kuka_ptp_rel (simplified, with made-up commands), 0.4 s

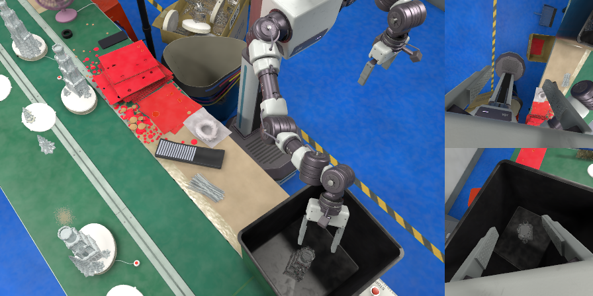R joints 66 29 -8 57 -25 -92 57, 727 -519 356, 39 -47 -79, -77 -64 0, 89. L joints 158 -9 -132 84 -36 71 -167, 443 -52 546, 0 0 -100, 0 -100 0, 104. Torso joints 762. Camera 772 -922 1436, -39 30 -87, 60 80 1

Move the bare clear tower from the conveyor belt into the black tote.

END
